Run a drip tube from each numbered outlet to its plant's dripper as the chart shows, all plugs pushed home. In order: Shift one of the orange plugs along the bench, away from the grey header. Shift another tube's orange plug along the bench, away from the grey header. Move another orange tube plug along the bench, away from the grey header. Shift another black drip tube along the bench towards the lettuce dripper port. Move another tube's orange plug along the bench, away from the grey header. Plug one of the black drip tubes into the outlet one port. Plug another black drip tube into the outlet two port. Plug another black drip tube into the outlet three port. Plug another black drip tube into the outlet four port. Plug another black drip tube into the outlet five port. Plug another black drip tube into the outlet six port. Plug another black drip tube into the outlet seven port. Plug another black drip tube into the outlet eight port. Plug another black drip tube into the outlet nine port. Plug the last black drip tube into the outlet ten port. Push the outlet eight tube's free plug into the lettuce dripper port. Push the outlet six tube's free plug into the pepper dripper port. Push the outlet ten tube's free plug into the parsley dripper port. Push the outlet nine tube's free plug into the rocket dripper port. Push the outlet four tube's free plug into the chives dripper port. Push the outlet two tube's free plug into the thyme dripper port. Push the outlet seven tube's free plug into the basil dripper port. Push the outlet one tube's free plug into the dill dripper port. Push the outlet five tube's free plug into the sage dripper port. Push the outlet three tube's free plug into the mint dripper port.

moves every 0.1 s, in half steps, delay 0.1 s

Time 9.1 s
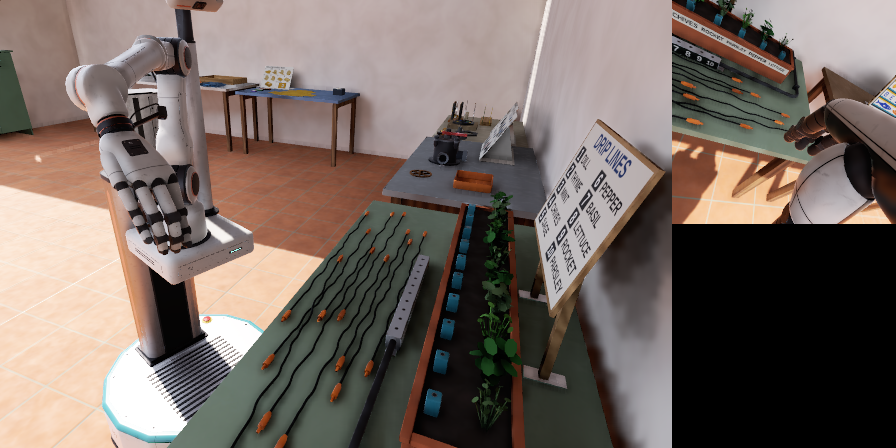C525 R413590440500600499574499432136t521485675i530648677m506649678r482650673l460647646e383517561

hold
Ri499500500m500498500
Ri497500500m500473498r500485502l500497502
Ri494500500m501437479r501441491l502469509
Ri493500499m502423446r502416458l509424494
Rm503444439r503429424l511414454
Rm502477456r501467434l506445432
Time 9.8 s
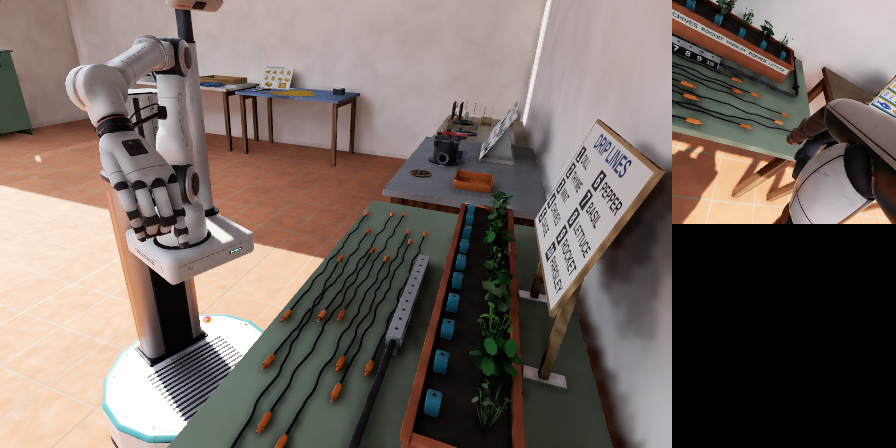C525 R413590440500600499574500432104t521484675i523646677m507573640r484573647l466589650e383517561

Rm501495483r501494465l502484452
Rm500498491l499502479
Ri499501500m500500494r501501497l501501494
Rt500506501i499496500l501501495
Rt500511501i500490500
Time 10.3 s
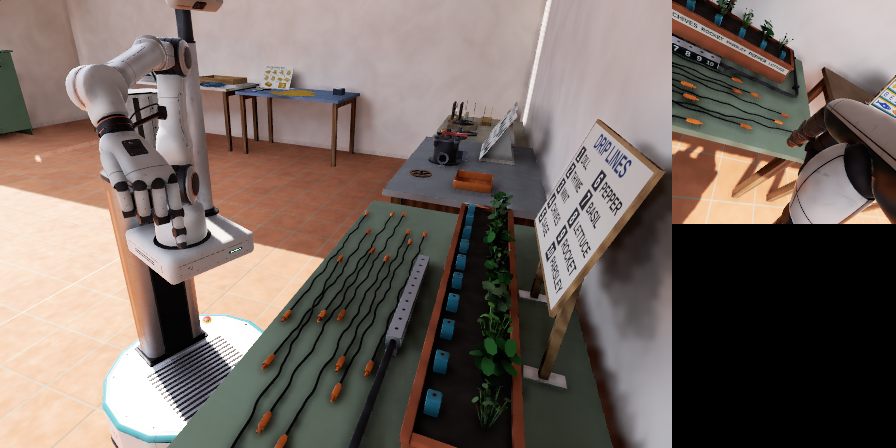C525 R413590440500600499574499432097t521484675i521644678m509562607r486557594l469555586e383517561

Rt500513501i500488500
Rt500513500i500489500
Rt500512500i500488500
Rt500513500i500488500
Rt500513500i500489500
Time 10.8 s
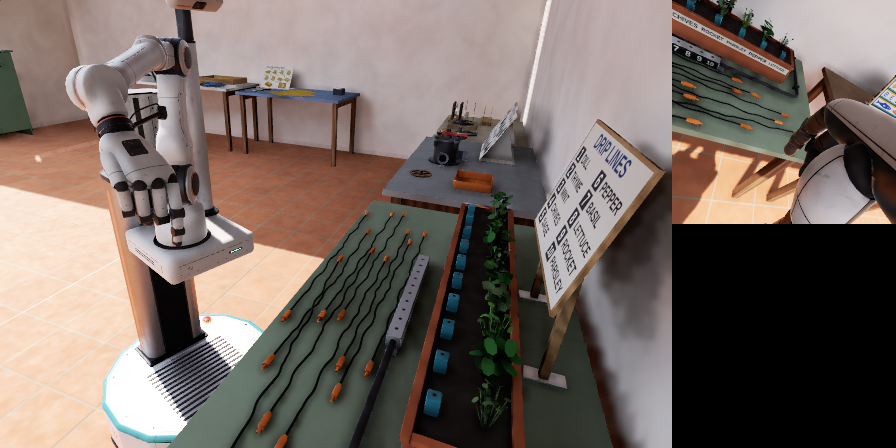C525 R413590440500600499574499432067t522505676i521624678m509562606r486557594l470555585e383517561

Rt500512500i500488495
Rt500510499i500488489
Rt500509494i501488482
Rt500510486i502489484
Rt500509484i502490490
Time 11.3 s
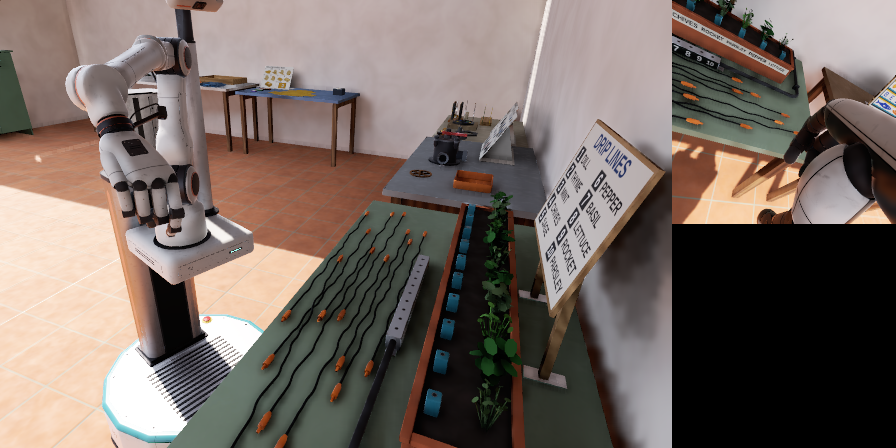C525 R413590440500600499574499432038t522523673i522603663m509562606r486557594l470555585e383517561

Rt500503491i502490496
Rt501505491i501491499
Rt502510494i501494500
Rt502511495i500495500
Rt502509498i501495500
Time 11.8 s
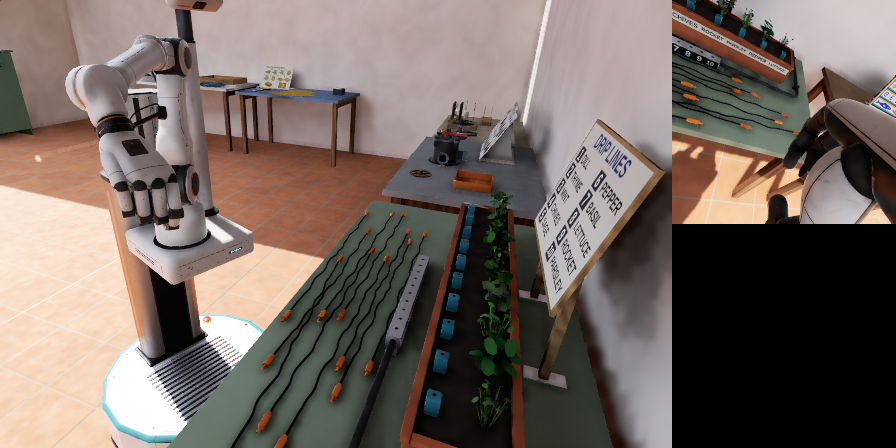C525 R413590440500600499574499432017t524538655i525590657m509562606r486557594l470555585e383517561

Rt501506500
Rt500505500i500499500
Rt500503498i501494497m500500498r500500498l500500498
Rt500499500i500499500m501500500r500499500l501500500
Rt500503500m500500501r500500501
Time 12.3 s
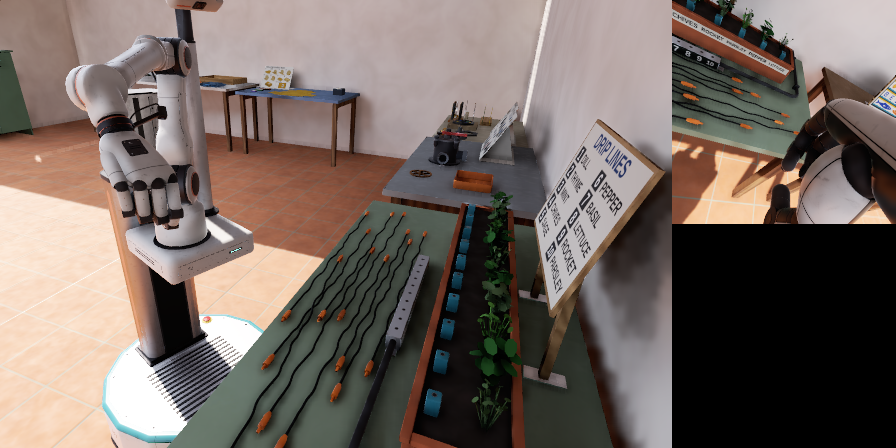C525 R413590440500600499574499432007t524545654i526585656m509562605r486557593l469555584e383517561

Rt500504499i500497499m499500500r500501500l501500500
Rt501513495i502489494m500500496r500501496l500501497
R499500485t500501500i500499500m500500499r500500501l500501500
R496500462i499504502m500500502r500499502l500500501
R493500435t499495503
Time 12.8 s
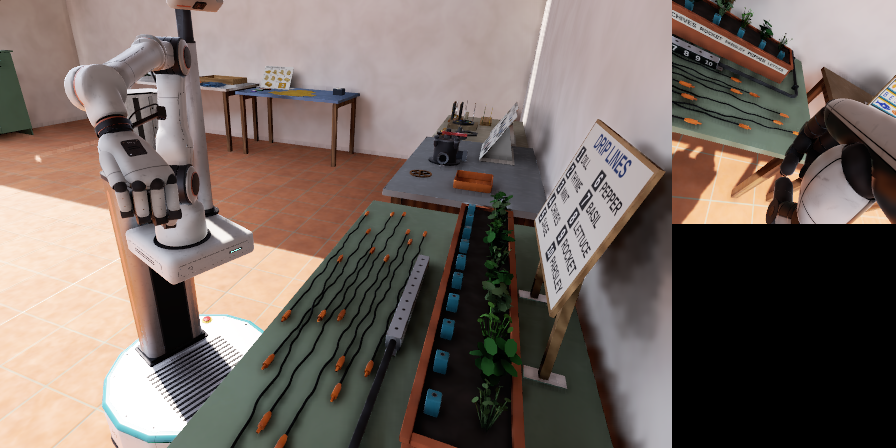C525 R412590436500600499574500432001t525549653i526582655m509562604r486557593l470556584e383516557

R491500414
R496500401
R503500398500500498500
R528500432501496496500
R562500486503494495500
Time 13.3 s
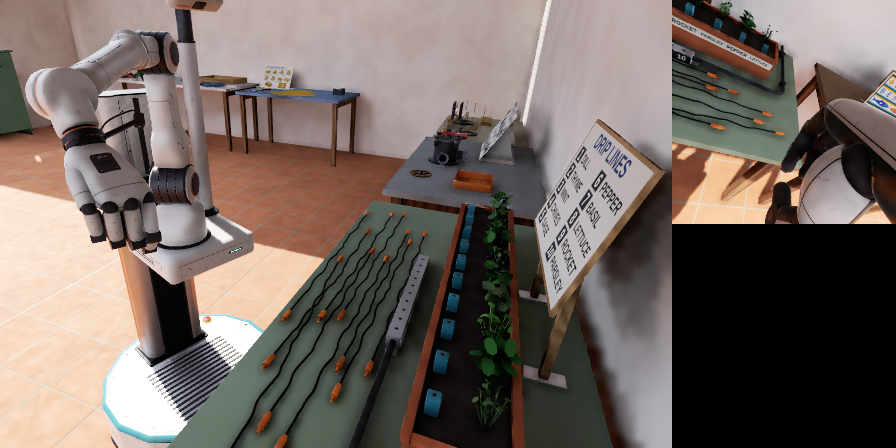C525 R412590413500600502574501433004t524548655i525585656m509562606r486557594l470556584e383513536

R582498537503494495500
R583498564503494495500
R576498575504492493500
R576498579506492493500
R574498577508494493500
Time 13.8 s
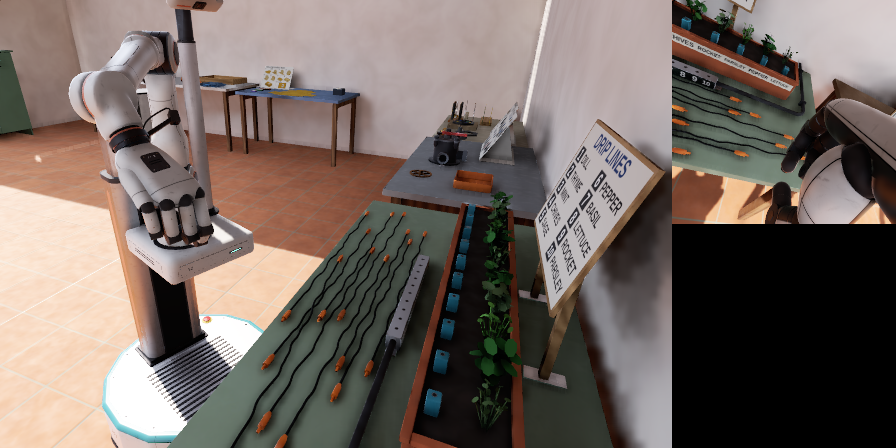C525 R433590426505600506579500438004t524548655i525585656m509562606r486557594l470556584e383513537

R576498577508494493500
R576498577508492493500
R574498577508492493500
R574500577508494491500
R574500575508494491500
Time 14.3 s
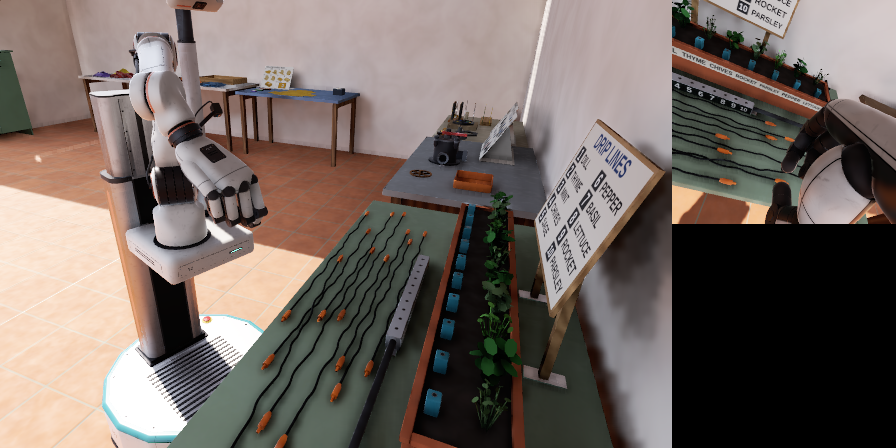C525 R454590447508599513582500443004t524548655i525585656m509562606r486557594l470556584e379514547

R574500575509492494500
R576498577509492494500
R576498577508494493500
R574500577508494493500
R574500575509492494500
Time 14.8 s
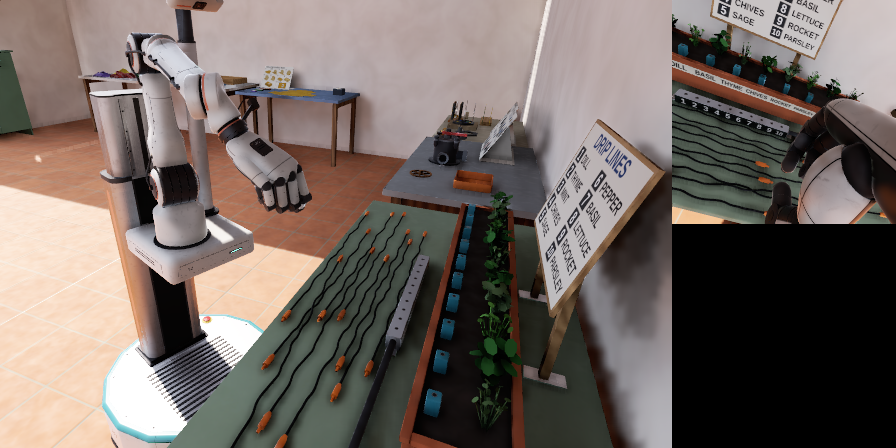C525 R474590468511597520586501448004t524548655i525585656m509562606r486557594l470556584e374515549

R576500575510492492500
R576498575508494491500
R576498577508494493500
R574498575509494494500
R574500577510494492500
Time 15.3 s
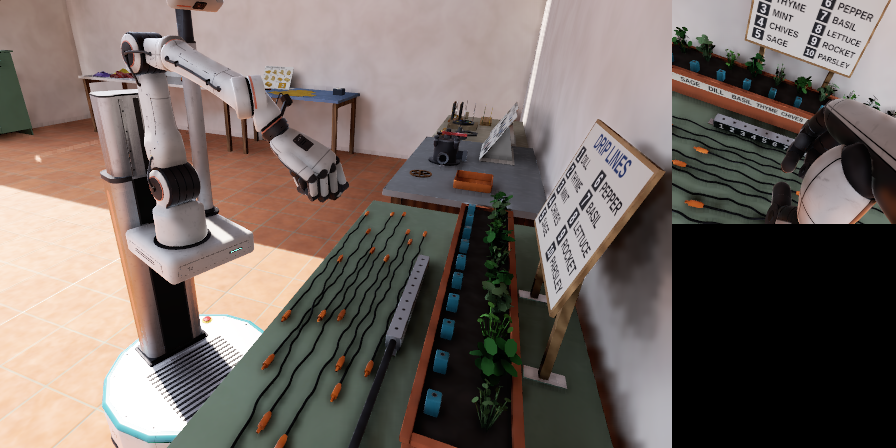C525 R495590488513595527589501455004t524548655i525585656m509562606r486557594l470556584e374514544

R574500577510494492500
R572498574509494494500
R573498572509494494500
R568498567508494493500
R555498558508496493500
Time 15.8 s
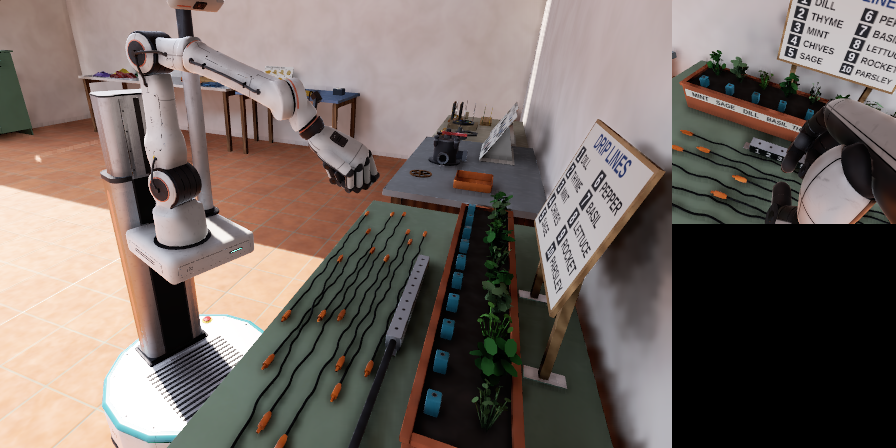C525 R517591511514592536592501461004t524548655i525585656m509562606r486557594l470556584e383513536

R542498543507498495500
R525498526505498497500
hold
hold
hold
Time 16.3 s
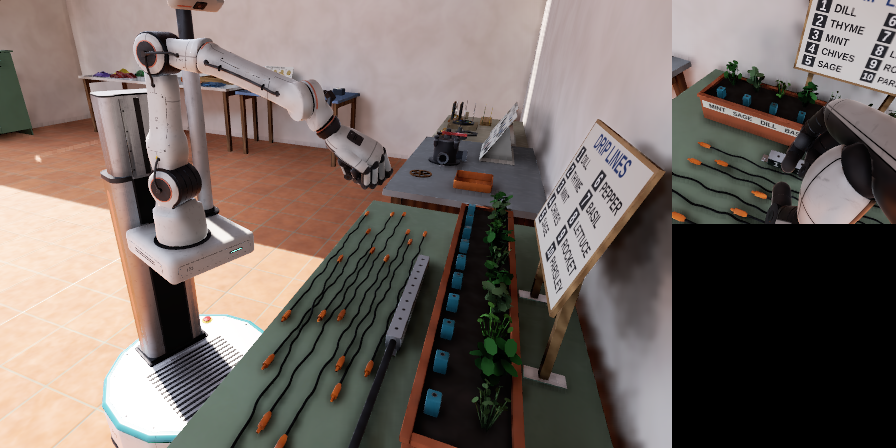C525 R524591517515591539593501463004t524548655i525585656m509562606r486557594l470556584e386513535

R498498500
hold
R496498499
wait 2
R498498500i500501500
B501504500
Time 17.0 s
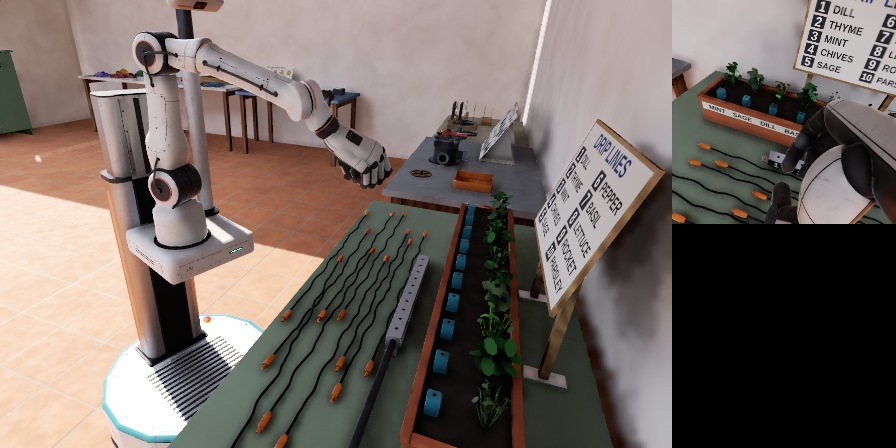C525 R523590517515591539593500462004t524548655i525585656m509562606r486557594l470556584e386513535

B504515500
B508529500
B511542499
B514551499
B515556499
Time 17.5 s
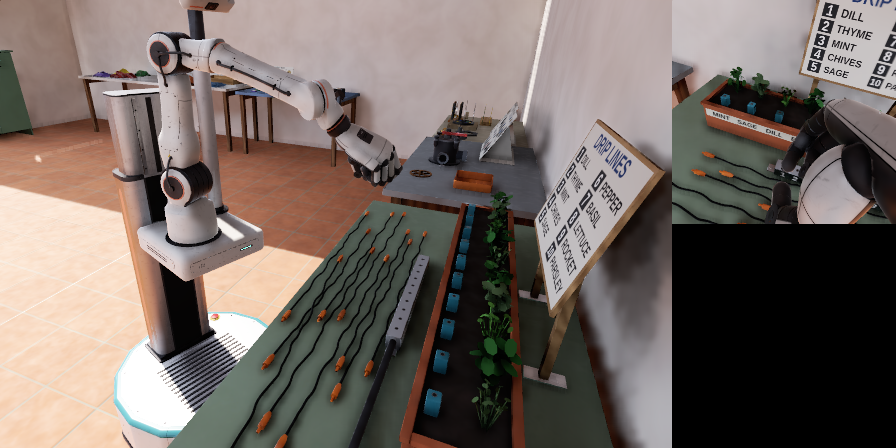C525 R533590523516591539593500462005t524547655i526586656m509562606r486557594l470556584e396513541

B515557499
B514553499
B512544500
B509532500
B505519500
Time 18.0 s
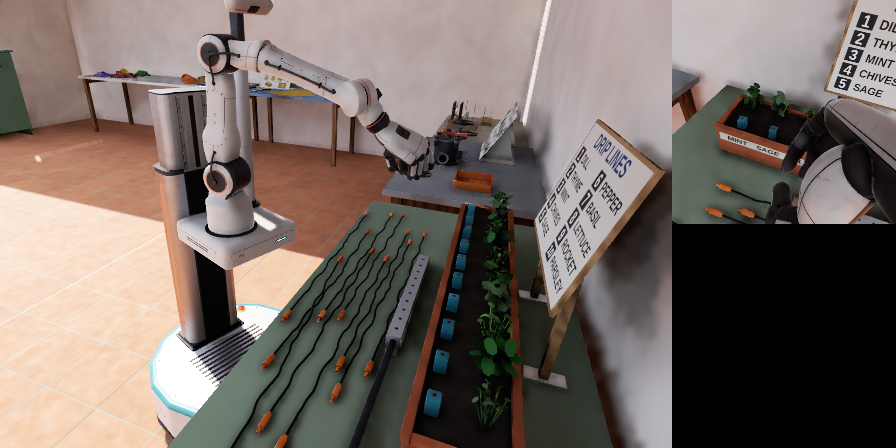C525 R559591539515591539593501462005t524548654i526586656m509562606r486557594l470556584e421513557

hold
hold
hold
hold
hold
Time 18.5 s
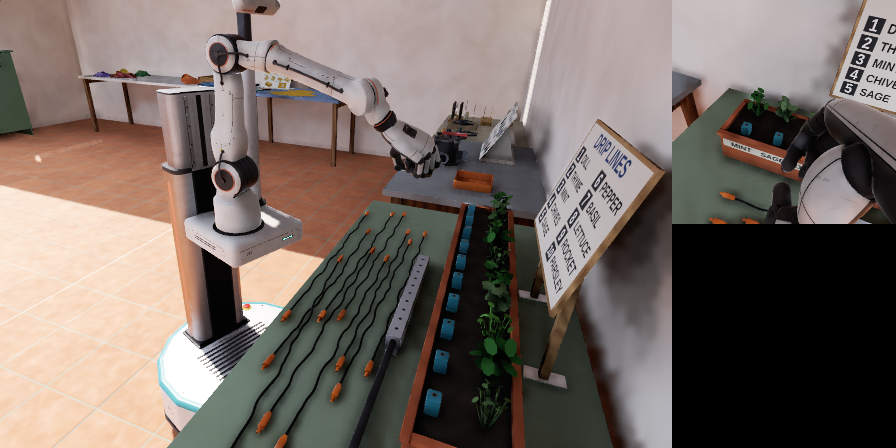C525 R562590541516591539593500462005t524548654i526586656m509562606r486557594l470556584e425513559

hold
hold
R498502500
R498510500e500512500
R498526500e500528500
R498538500e500540500
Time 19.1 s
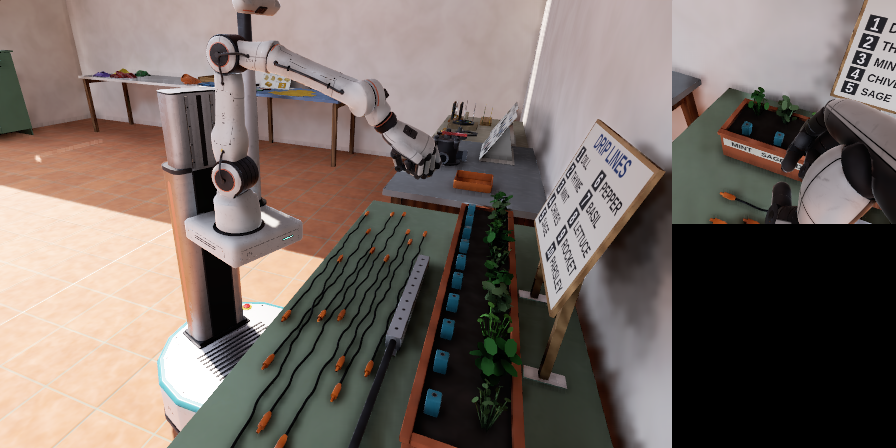C525 R562591541516591539593500462005t524548654i526586656m509562606r486557594l470556584e425514559

R498548500e500542500
R498550500e502542500
R496544499e500542500
R498540500e500542500
R498538500e500542500
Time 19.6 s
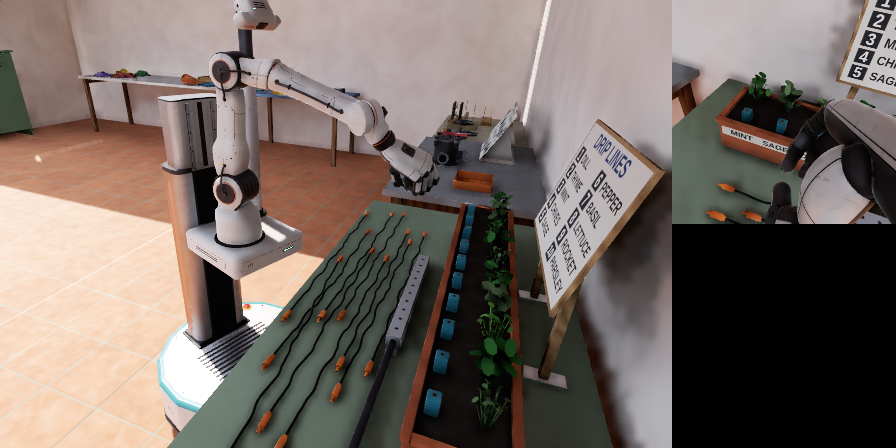C525 R562604541515591539593501462005t524548654i526586656m509562606r486557594l470556584e425526559

R498540500e500542500
R498538500e500542500
R498538500e500542500
R498538500e500542500
R498530500e498540502
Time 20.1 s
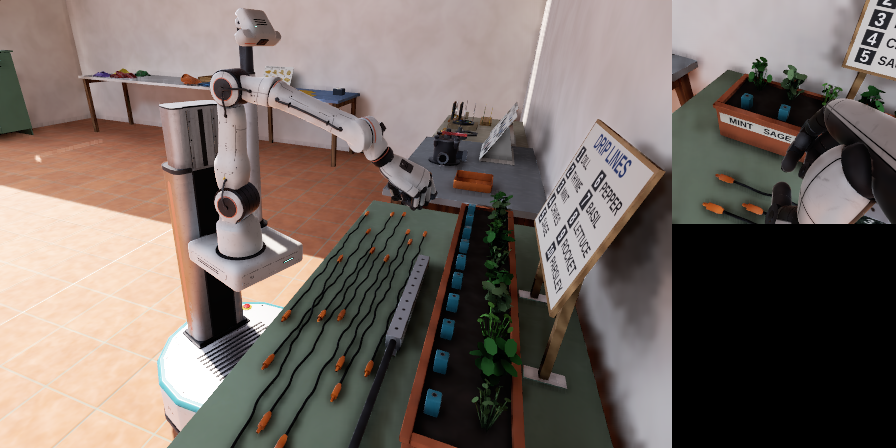C525 R562616541516591539593500462005t524548654i526586656m509562606r486557594l470556584e425537559

R498518500e498532502
hold
hold
hold
hold
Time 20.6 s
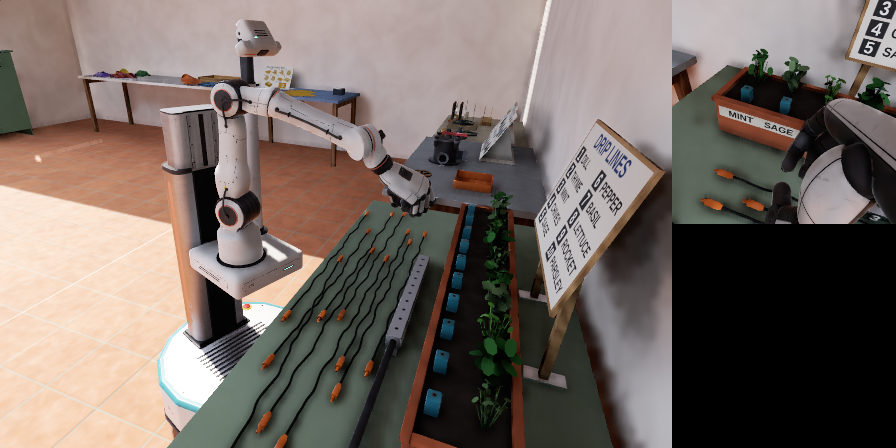C525 R562620541516591539593500462005t524548654i526586656m509562606r486557594l470556584e425543559

hold
R496520497502500498500
R495544495507500497500
R495568495511500496500
R495580495511500494500
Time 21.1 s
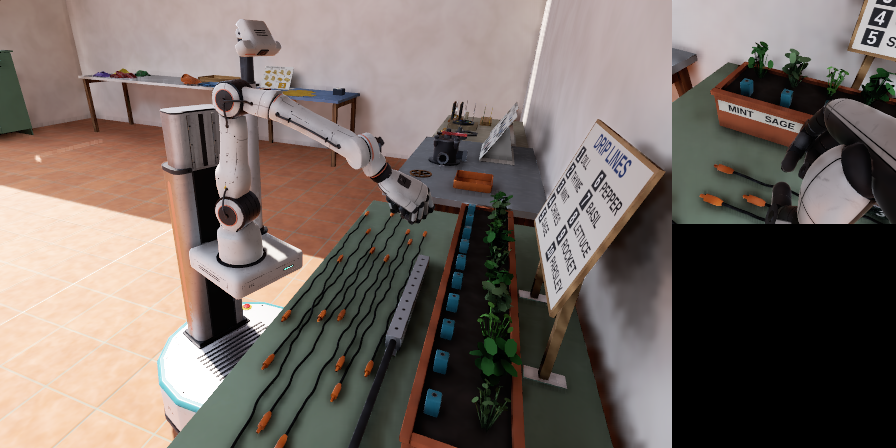C525 R562627541516589542593501462005t524548654i526586656m509562606r486557594l470556584e426543559

R495586497509500494500
R496582499507500495500
R497564504
R499546504
R499522504
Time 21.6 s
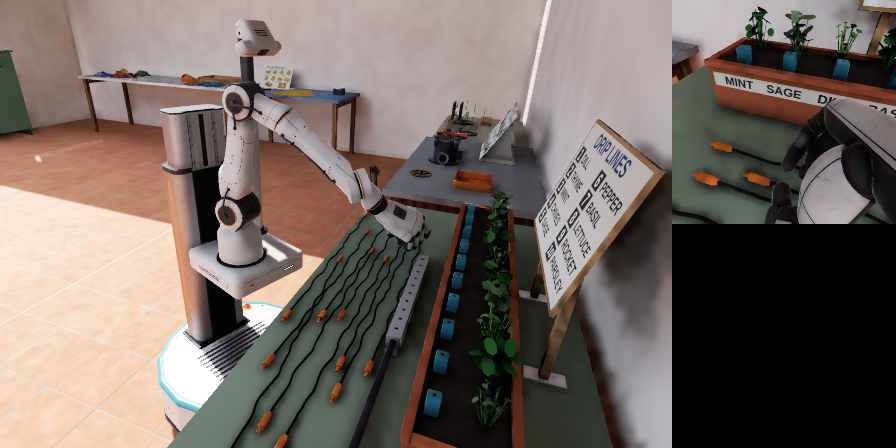C525 R562647541519586548593500463005t524548655i526586656m509562606r486557594l470556584e434544555

hold
hold
hold
R507502514500502500500
R517506528
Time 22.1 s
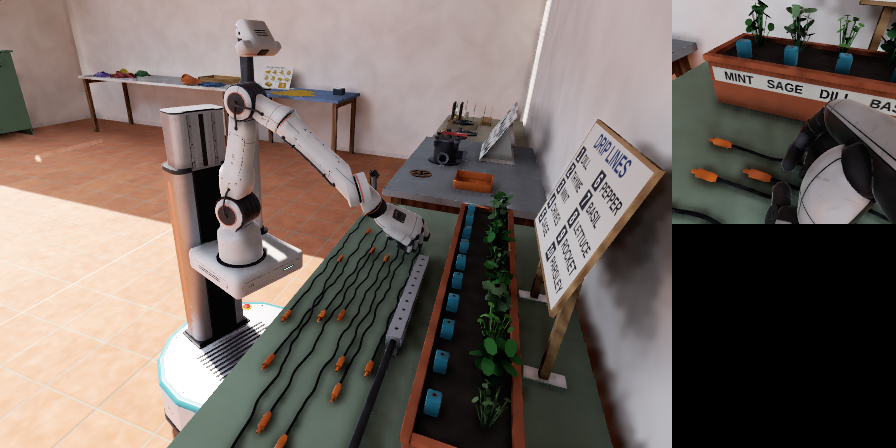C525 R563649543519586548593500462005t524548655i526586656m509562606r486557594l470556584e436545555

R521510535
R520510533
R512512523500502498500
R504514511
R500516502
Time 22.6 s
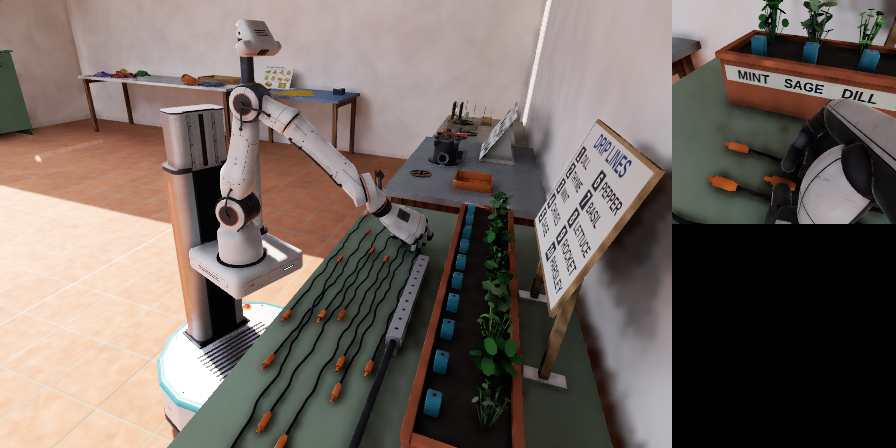C525 R567653550520586547592500461005t524548655i526586656m509562606r486557594l470556584e439545555

R498514500
R498508500
hold
hold
Rt499501501i499499500
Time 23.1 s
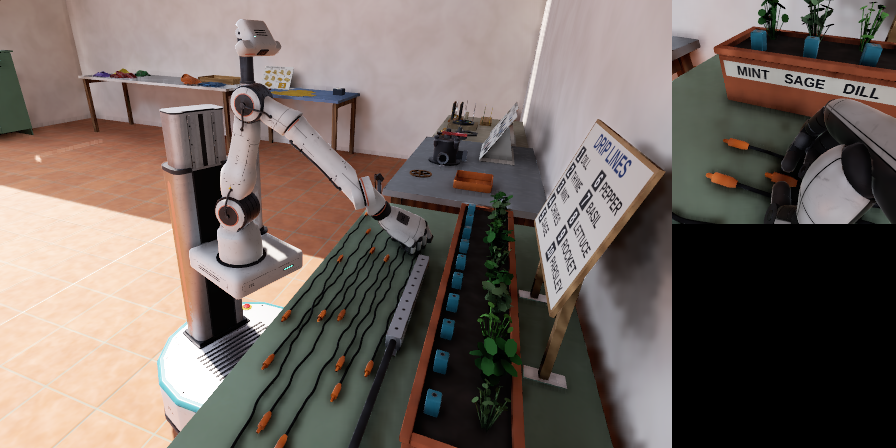C525 R567654550520586548592500461005t525548654i526586656m509562606r486557594l470556584e440545554

R500504500500500500500t499504501i500496500
Rt499499501
Ri500495500
Ri500495500
Ri501495500
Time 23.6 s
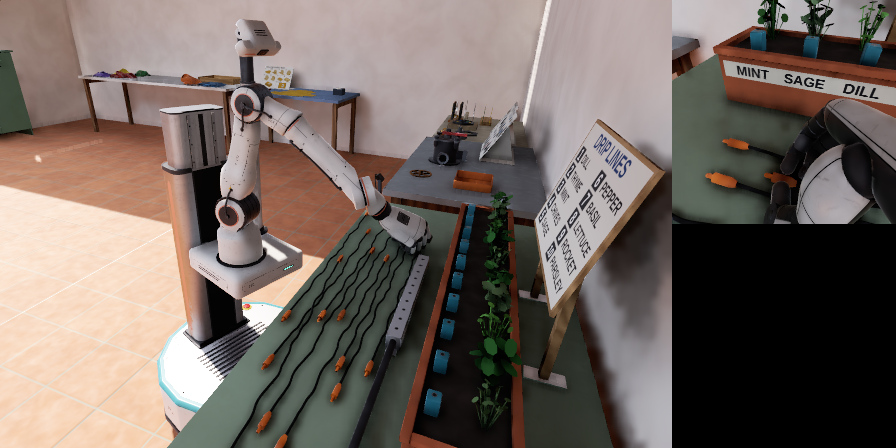C525 R567654550520586548592500461003t525548654i526582657m509561605r486557594l470556584e440545554

Ri501495500
Ri501495500
R498504502i500495500
Ri500495499
Rt499501501i500499500
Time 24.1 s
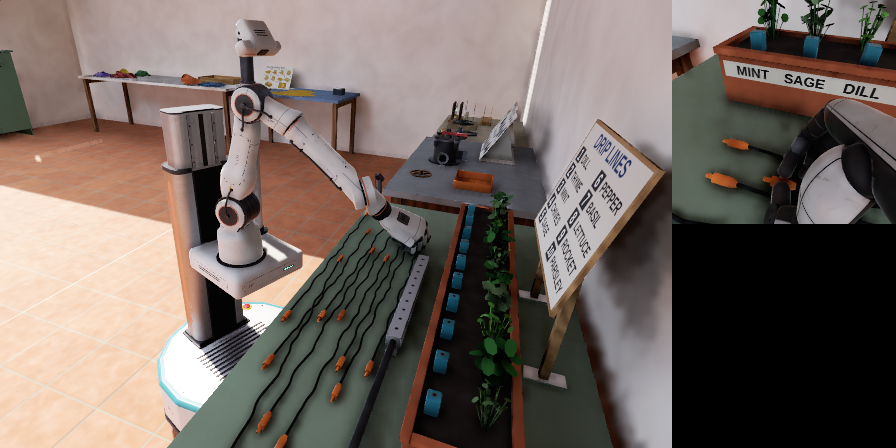C525 R567654550520586548592500461000t525548654i527575657m509561605r486557594l470556584e440545554

Rt500504500i501496498m500500499r500501499l500500499
Rt500508498i501493496m500500496r500500496l501500496
Rt500510497i502490495m500499495
Rt500510497m500500495r500500496l501501496
R500498502m500500495r500500496l501501496
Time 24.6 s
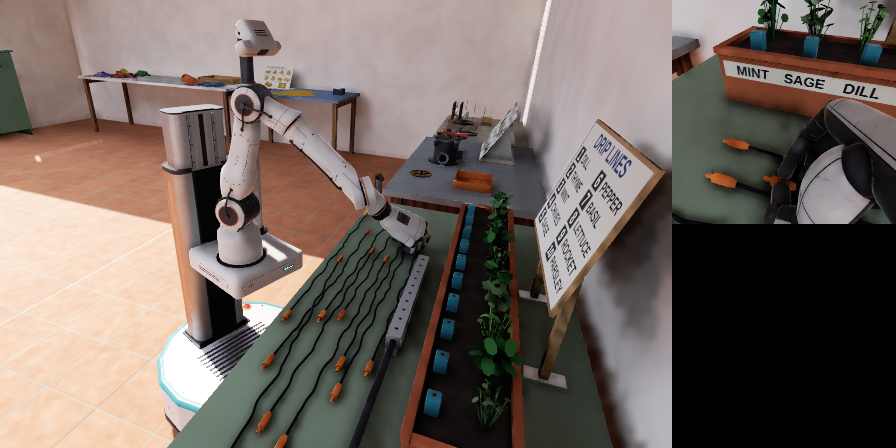C525 R567654550520586548592500461000t525548654i527574657m509561601r486557590l470556581e440545554

R500490502t500511496i501490494m500500495r500500496
R502478511m500500496r500501496l501501497
R506468520t500509497i501492495m500500496r500501496l500501497
R513474535i502491495m500500496r500501496l500501497
R518484549t501510496m500500496r499501496l500501497
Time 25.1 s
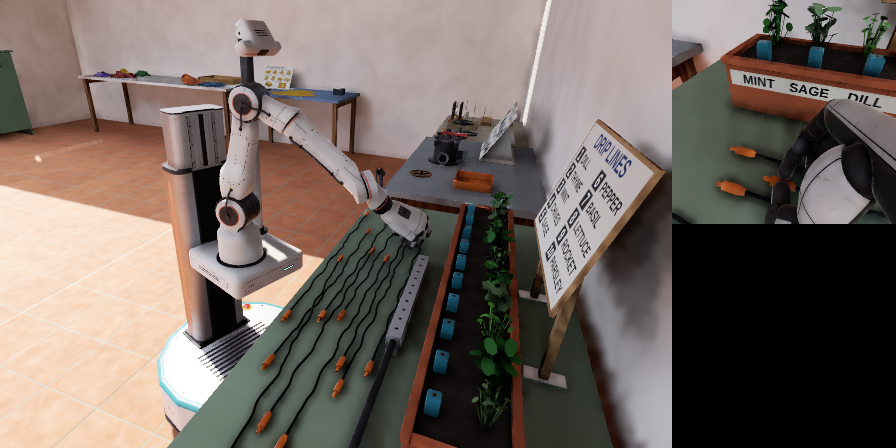C525 R569649554520586548592500461000t525549655i527574658m509561593r486558584l470558575e438545556

R525492565500498500500t500508497i501493496m500501497r499501497l500501497
R529496576i501492495m500502498r499502498
R530498582t500509496i501491495m500502498r500502498l500501499
R530496580t501510495i502490494r500502499
R529498576t501511495m500501499r500502499
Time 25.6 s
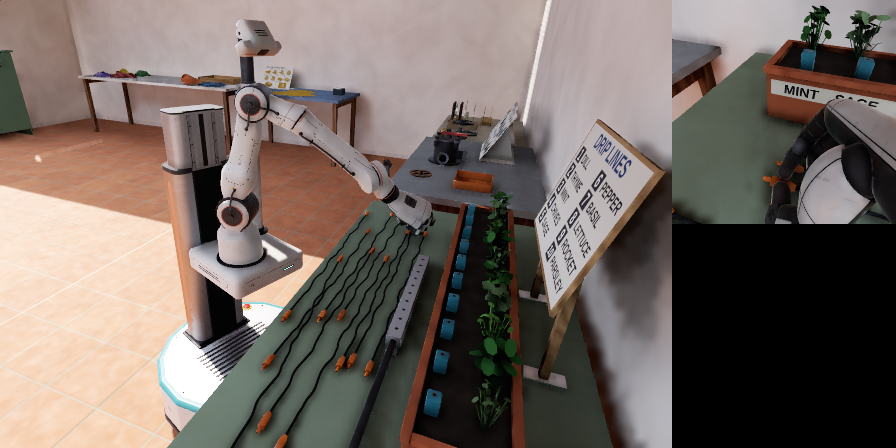C525 R576649572519586548593500462000t524549655i526574658m509563590r486560580l469559572e441545558

R528498571500498498500
R521504557
R513514537
R507522524
R505524517t501510495
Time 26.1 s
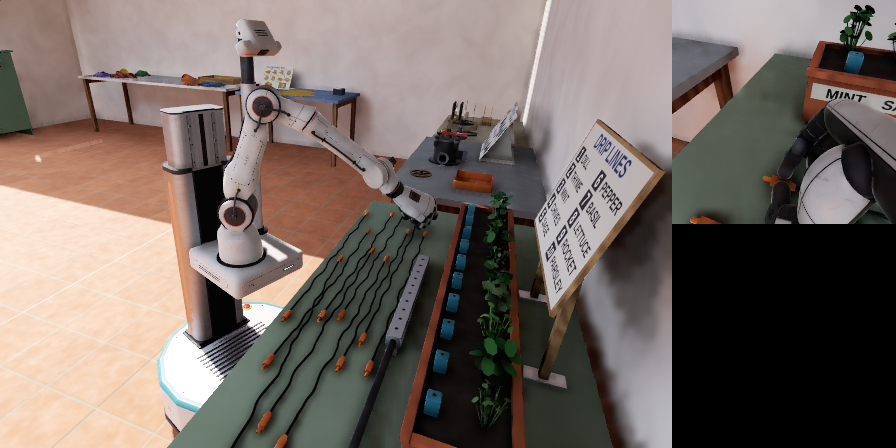C525 R582652588519586548593500463000t525549655i527574658m509564589r486561580l469559572e449547561

R502514509t500507497i501493496
R500504502t500506498i501494497
hold
Rt500507497i501493496
Ri501494496
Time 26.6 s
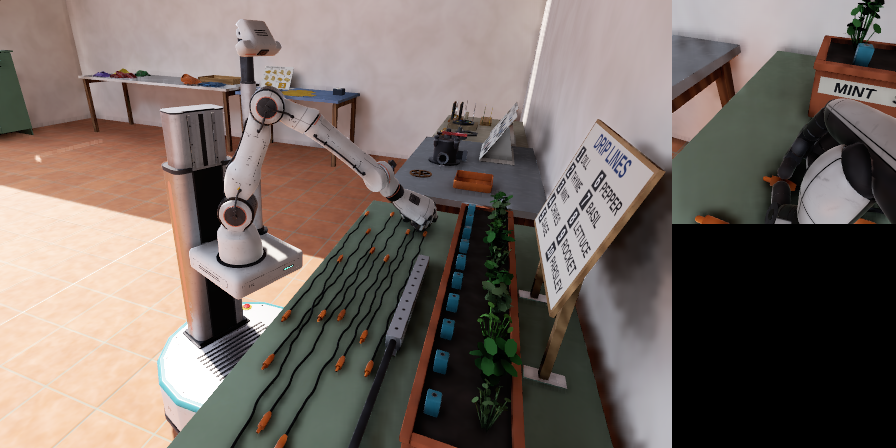C525 R583654589519586548593500463000t525548655i526574658m509564589r486561580l469559572e450548562

Rt500503499i500497499
Rt500499500i500501500
hold
Rt500498500i500502500
Rt500497500i500503500
Rt500495500i499506500m500500501r500500501l500500501
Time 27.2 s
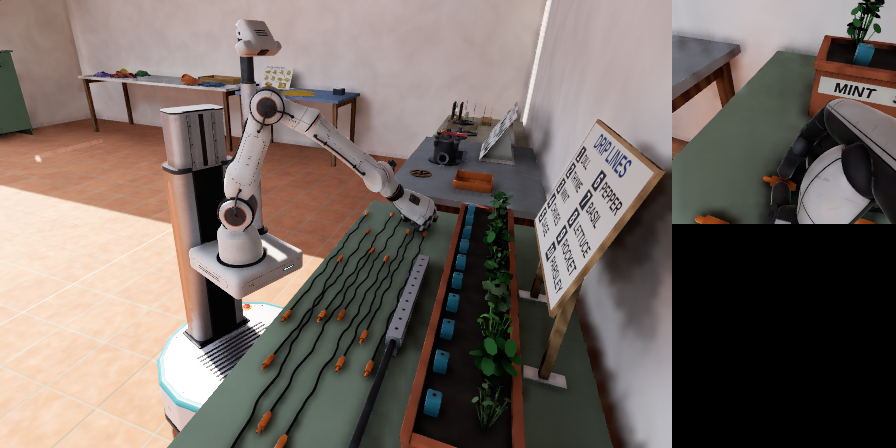C525 R583654589519586548593500463002t525547655i526576658m509564589r486561580l469559572e451548562

Rt500495500i499510500m500500503r500498506l500499502
Rt500499499i499508499m500497511r500498505l501497507
Rt500502499m500497511r500498509l501498504
Rt500505500m500498511l501498507
R498482500m500500503r500499507l501499506
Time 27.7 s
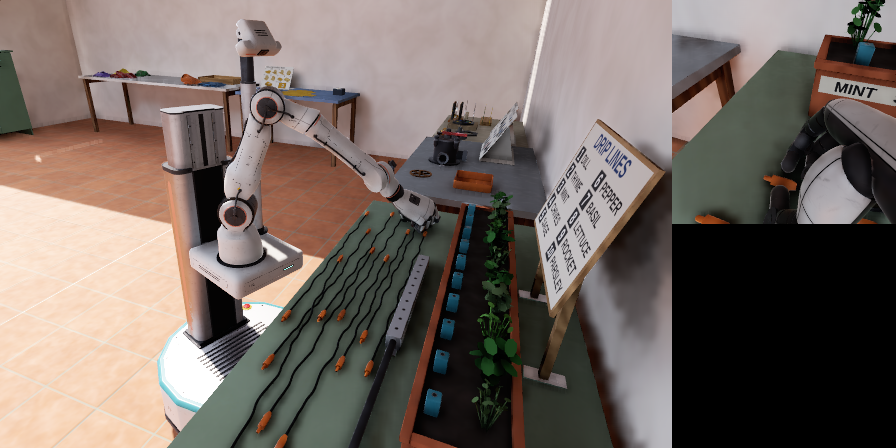C525 R583654589519586548593500463009t525543654i525586657m509561598r486559586l469557578e451548562

R498464500i500499500m500500503r500499505l501499506
R492454488m500501503
R485456474
R475462454
R462472435
